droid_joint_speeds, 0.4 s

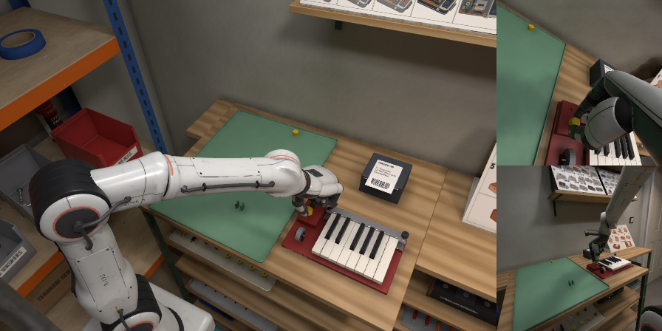R joints 31 -2 122 10 29 -34, 532 -231 953, -1 1 -100, 95 -33 -1, 5, tips 21 47 176, 22 83 178, 10 64 90, -14 61 80, -31 59 72. Torso joints 443. Base. Camera -86 -450 1801, 58 38 -71, 47 -88 -9

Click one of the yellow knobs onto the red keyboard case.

[0.00, 0.01, 0.03, 0.04, -0.05, -0.02, 1.00, 0.000, 0.000, 0.000, 0.000, 0.000, 0.000, 0.000, 0.000, 0.000, 0.000, 0.000, 0.000, 0.000, 0.000, 0.000, 0.000, 0.000, 0.000, 0.000]
